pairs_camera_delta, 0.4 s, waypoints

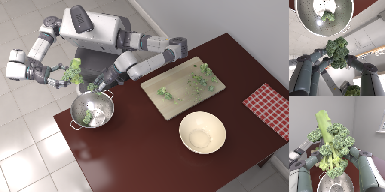R -347 -86 1412, 99 10 8, -4 84 -54, 43, tips 0 -41 145, 12 17 147, -12 22 146. L -248 -42 1554, -72 53 45, -2 63 -77, 23, tips 0 23 144, 12 -25 146, -12 -8 146. Camera 1587, 2 -55 -83

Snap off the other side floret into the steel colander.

R: position x=+0 y=+7 z=+3 rotation rx=-15.2 ry=-0.9 rz=-6.7 grip=-15 thumb thumb_x=+0 thumb_y=+35 thumb_z=-10 index index_x=+0 index_y=-27 index_z=-13 middle middle_x=+0 middle_y=-24 middle_z=-10 | L: position x=-4 y=+22 z=+42 rotation rx=-9.4 ry=+14.6 rz=-1.0 grip=-15 thumb thumb_x=+0 thumb_y=-19 thumb_z=-7 index index_x=+0 index_y=+15 index_z=-4 middle middle_x=+0 middle_y=+13 middle_z=-6
